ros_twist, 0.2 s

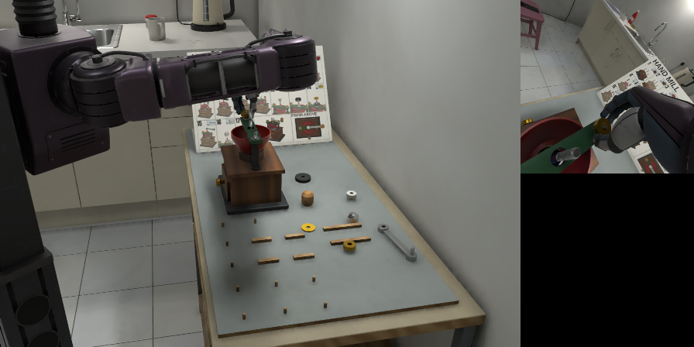R 508 -34 209, -1 -1 -100, 11 99 -1, 25, tips 13 20 105, 20 59 105, 5 57 105, -8 33 56, -18 32 50. Base. Camera -318 -889 656, 63 62 -46, 70 -72 0

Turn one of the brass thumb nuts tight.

twist: {linear: {x: 0.000, y: 0.002, z: 0.000}, angular: {x: 0.03, y: 0.03, z: 0.49}}
gripper: {position: 0.021}
thumb: {thumb_x: -0.004, thumb_y: -0.009, thumb_z: 0.000}
index: {index_x: 0.000, index_y: -0.015, index_z: 0.000}
middle: {middle_x: 0.000, middle_y: -0.021, middle_z: 0.000}
ring: {ring_x: 0.000, ring_y: 0.000, ring_z: 0.000}
little: {little_x: 0.000, little_y: 0.000, little_z: 0.000}
cmd_vel: {linear: {x: 0.000, y: 0.000}, angular: {z: 0.00}}
